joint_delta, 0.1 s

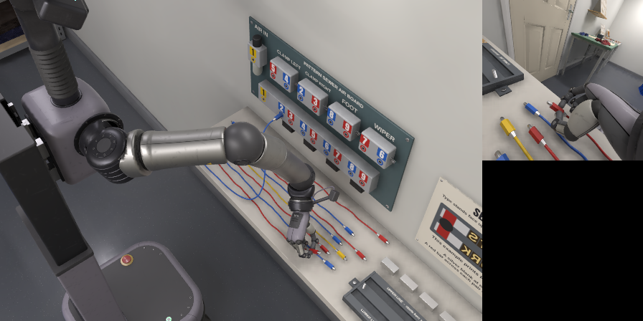R joints 109 40 9 82 101 71 22, 390 -474 29, 14 -51 -85, -96 -27 0, 1, tips 14 29 91, 17 46 92, 5 38 53, -9 35 47. Torso joints 775. Base. Camera -143 -952 1269, 36 52 -77, 80 -60 -4

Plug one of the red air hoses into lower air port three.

R500500500500500500500499t502511494i500489493m500500500r500500500
